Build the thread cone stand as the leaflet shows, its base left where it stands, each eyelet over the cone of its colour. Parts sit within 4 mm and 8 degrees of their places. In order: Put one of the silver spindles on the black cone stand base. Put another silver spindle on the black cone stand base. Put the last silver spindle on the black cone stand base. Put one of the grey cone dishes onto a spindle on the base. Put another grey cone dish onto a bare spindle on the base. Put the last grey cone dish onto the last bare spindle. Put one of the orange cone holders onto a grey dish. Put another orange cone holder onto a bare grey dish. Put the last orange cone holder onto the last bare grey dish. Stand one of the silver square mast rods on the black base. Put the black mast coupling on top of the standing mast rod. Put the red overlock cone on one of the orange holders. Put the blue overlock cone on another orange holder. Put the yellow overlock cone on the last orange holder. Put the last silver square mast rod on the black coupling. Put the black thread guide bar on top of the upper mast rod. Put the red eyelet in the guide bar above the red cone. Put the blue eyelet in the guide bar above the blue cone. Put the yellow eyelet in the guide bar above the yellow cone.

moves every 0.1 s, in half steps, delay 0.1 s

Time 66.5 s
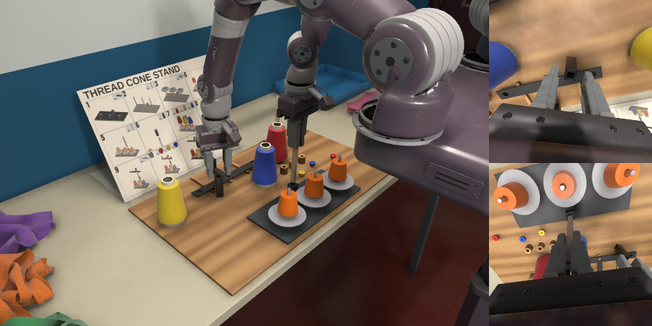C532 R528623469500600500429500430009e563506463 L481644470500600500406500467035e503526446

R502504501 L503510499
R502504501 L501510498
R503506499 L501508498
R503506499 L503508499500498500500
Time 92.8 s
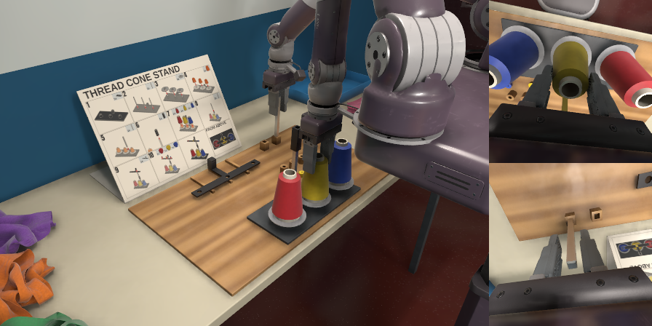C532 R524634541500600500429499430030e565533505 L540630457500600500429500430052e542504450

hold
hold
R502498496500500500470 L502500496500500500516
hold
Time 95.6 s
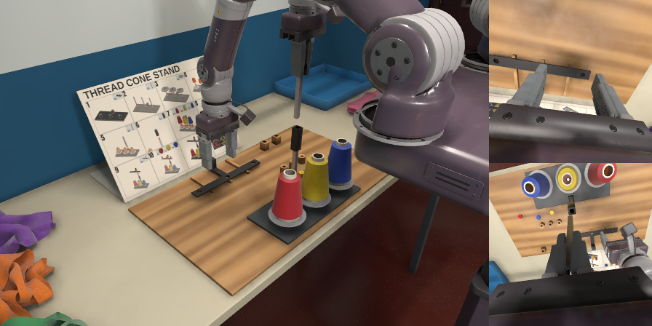C532 R528580470500600500429500430009e582480461 L481634469500600500429500430068e506517443

R501502498500500500500
hold
hold
hold
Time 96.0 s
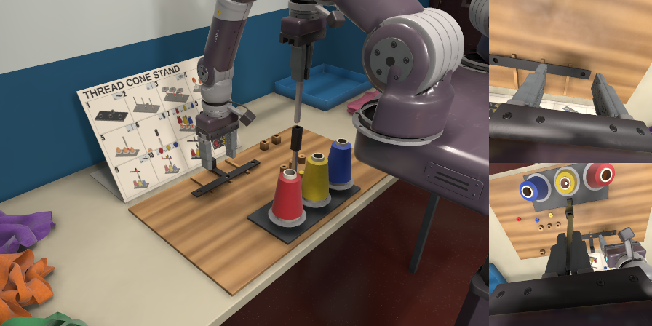C532 R528581469500600500429500430009e582481461 L481634469500600500429500430068e506517443

hold
R504498500
L504498500
hold
hold
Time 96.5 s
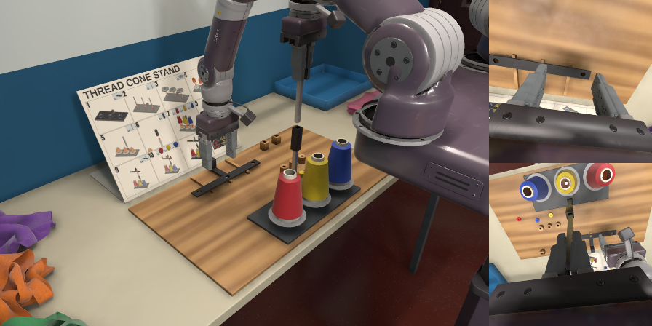C532 R528581469500600500429500430009e582480461 L482634469500600500429500430068e506517443

hold
R503500499
R504506500
R504510500500502500500
R504510500
R503510499
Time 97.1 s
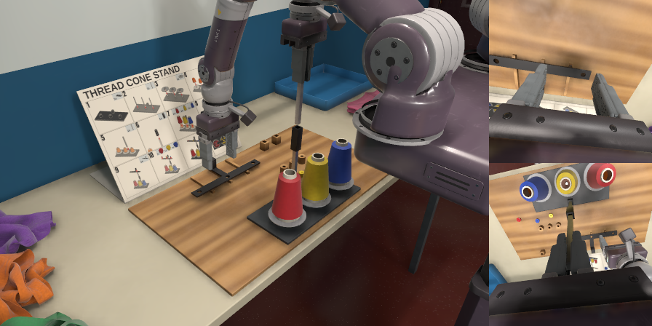C532 R528582469500600500429500430009e582481461 L482634469500600500429500430068e506517443

R503510499
R503510499
R503510499
R503510499
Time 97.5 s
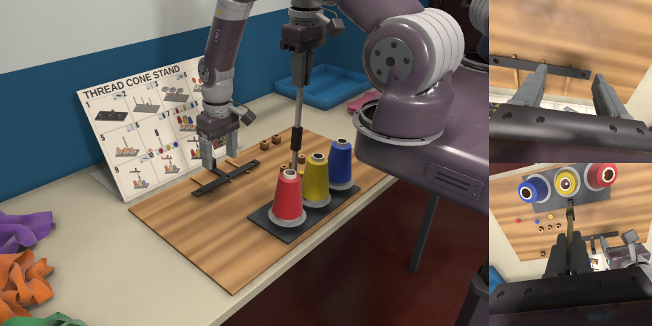C532 R528585469500600500428500430009e580482461 L482634469500600500429500430068e506517443

R503508499
R503508499
R503510499
R503510499
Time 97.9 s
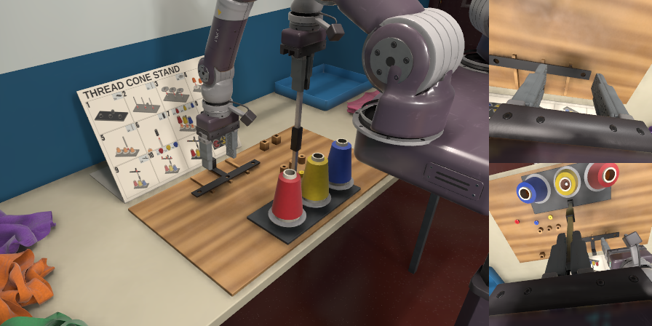C532 R528587469500600500428500430009e579483461 L482634469500600500429500430068e506517443

R502510501
R502510501
R503510499
R503510499
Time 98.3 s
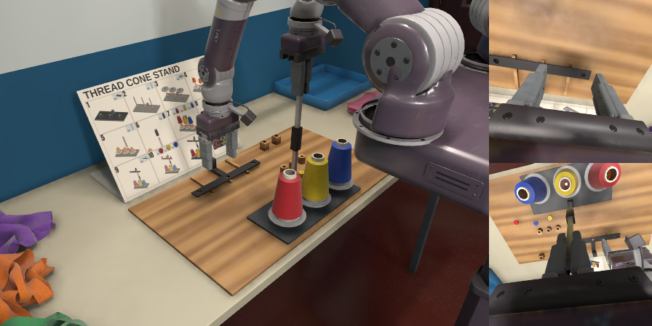C532 R528590469500600500428500430009e578484462 L482634469500600500429500430068e506517443

R503506499
hold
hold
R503500499500500500527 L500498500500500500468
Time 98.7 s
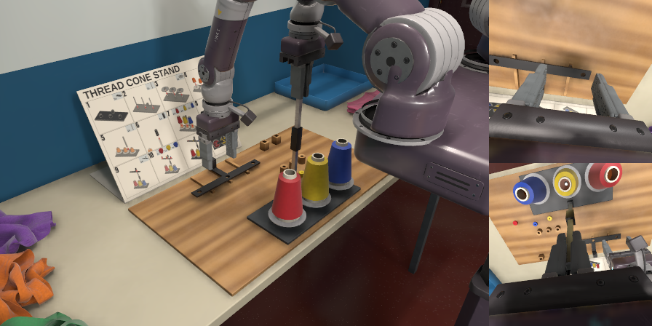C532 R528591469500600500428500430009e577485462 L482634469500600500429500430068e506517443

hold
hold
L503498499
R503490499
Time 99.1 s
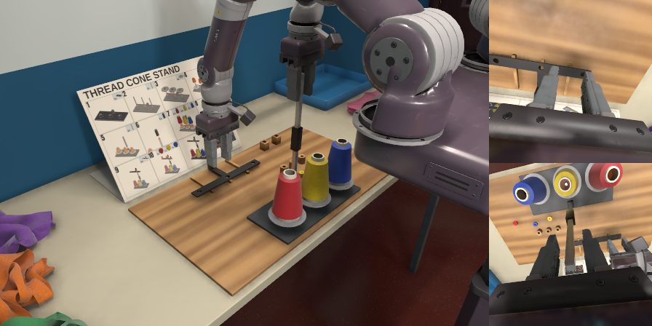C532 R528591469500600500428500430036e577485462 L481634469500600500429500430036e506517443

R503470499
R503446499
R503430499
R506426505 L502500505
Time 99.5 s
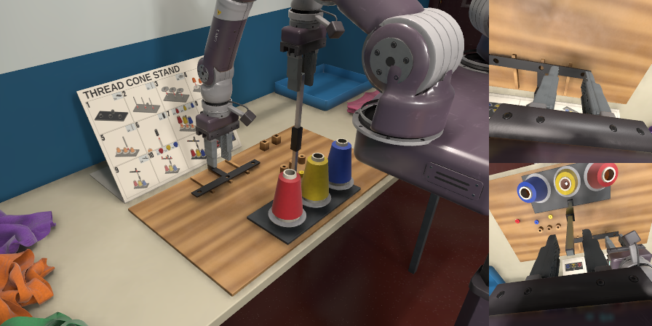C532 R528581469500600500428500430036e582481461 L481634469500600500429500430036e506517443

R517436520 L496508525
R529460537 L488518550
R544504555 L483526574
R551544568 L481532589
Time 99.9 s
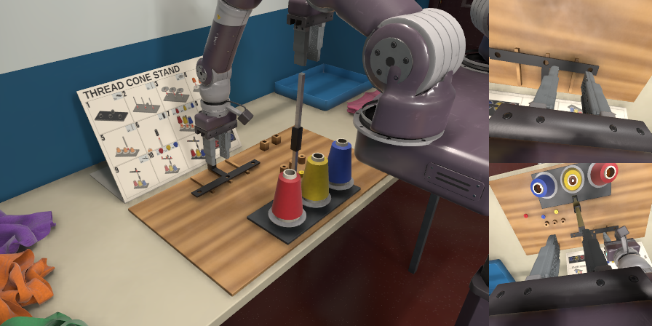C532 R532573475499600500428500430036e588477462 L480637476500600499429500430036e506522446

R555568570 L479534592502500501500
R552576566 L479530583
R550582561 L485522562
R549584558 L491512540
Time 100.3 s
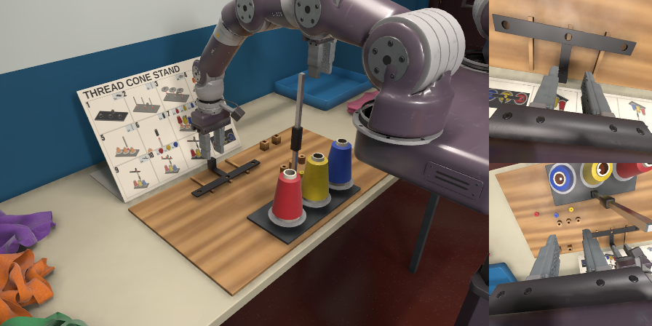C532 R543587489500600499428500430036e588479469 L475644494500600499429499430036e507539452

R548586555 L496504518
R547588554
R543592553
R539594551
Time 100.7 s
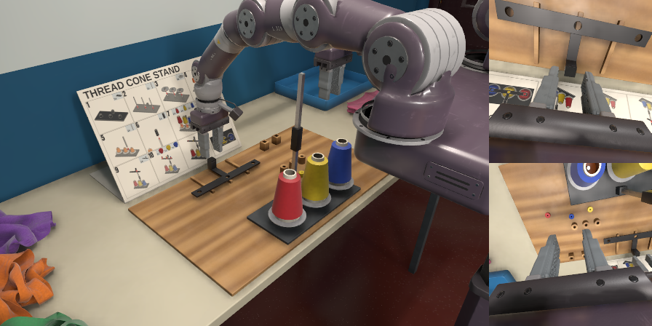C532 R554609503500600499428500430036e583491483 L474645498500600500429500430036e508546454

R539598548
R535598542
R531602536
R527604531
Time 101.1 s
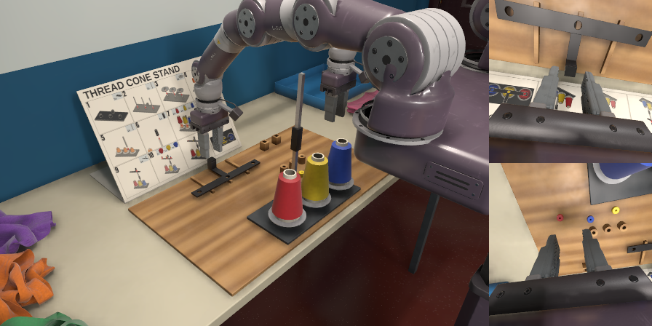C532 R561630512500600499428500430036e579507495 L474645498500600500429500430036e508546453

R520602523
R513594513
R508570506
R504546502
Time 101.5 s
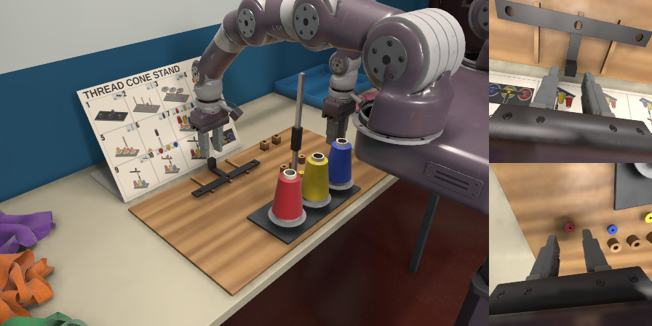C532 R565649516501600499428500430036e576524503 L474645498500600500429500430036e508546454

R503522499
hold
hold
hold
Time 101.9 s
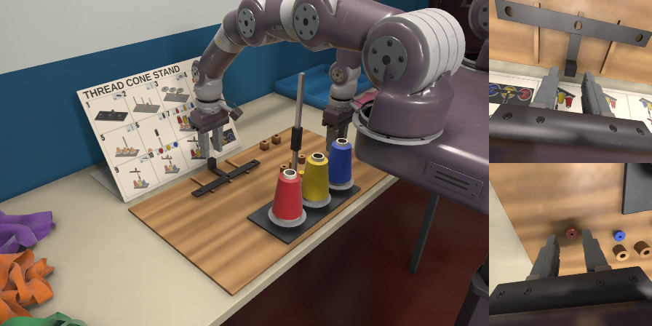C532 R565652516500600500428500430036e576527503 L474645498500600500429500430036e508546454

hold
hold
R498498499
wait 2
R501514498500498500500 L501512498500498500500
